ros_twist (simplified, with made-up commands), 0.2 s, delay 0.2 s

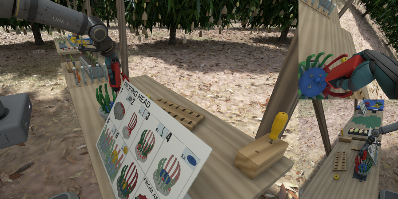R 529 -9 253, 3 -2 -100, 69 72 0, 35, tips 13 14 104, 19 62 105, 5 62 105. Base. Camera 327 -677 479, 44 77 -46, 87 -49 0

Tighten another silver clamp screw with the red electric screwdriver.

twist: {linear: {x: 0.000, y: 0.000, z: 0.000}, angular: {x: 0.00, y: 0.00, z: 0.00}}
gripper: {position: 0.020}
thumb: {thumb_x: 0.000, thumb_y: 0.000, thumb_z: 0.000}
index: {index_x: 0.000, index_y: 0.000, index_z: 0.000}
middle: {middle_x: 0.000, middle_y: 0.000, middle_z: 0.000}
cmd_vel: {linear: {x: 0.000, y: 0.000}, angular: {z: 0.00}}
